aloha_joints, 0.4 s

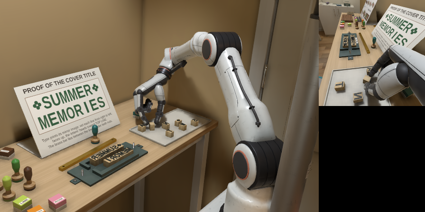R joints 31 43 69 -3 120 -131, 573 -151 37, -41 26 -88, 47 88 5, 9, tips 22 44 176, 22 87 178, 9 62 104, -14 57 93, -30 55 84. Torso joints 372. Base. Camera -209 731 571, 60 -71 -37, -75 -66 5
[0.542, 0.757, 1.207, -0.053, 2.100, -2.279, 0.06, 0.022, 0.044, 0.176, 0.022, 0.087, 0.178, 0.009, 0.062, 0.104, -0.014, 0.057, 0.093, -0.030, 0.055, 0.084, 0.372, 0.000, 0.000, 0.000]

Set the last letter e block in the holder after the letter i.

[0.541, 0.751, 1.231, -0.039, 2.076, -2.277, 0.04, 0.021, 0.048, 0.175, 0.023, 0.084, 0.177, 0.009, 0.062, 0.104, -0.014, 0.057, 0.092, -0.030, 0.055, 0.083, 0.372, 0.000, 0.000, 0.000]
